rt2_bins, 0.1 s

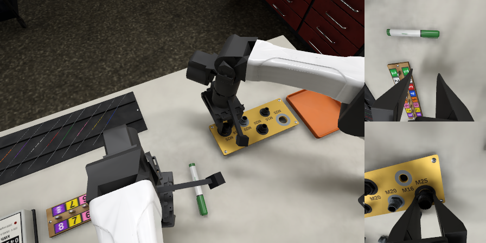R 429 -25 33, 1 0 -100, 18 98 0, 29. L 322 209 101, 1 -1 -100, -88 48 -1, 51. Camera 241 217 612, 42 -23 -88, -52 -85 -3

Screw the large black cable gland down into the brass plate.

0 128 128 128 128 129 86 190 128 128 128 128 128 128 82
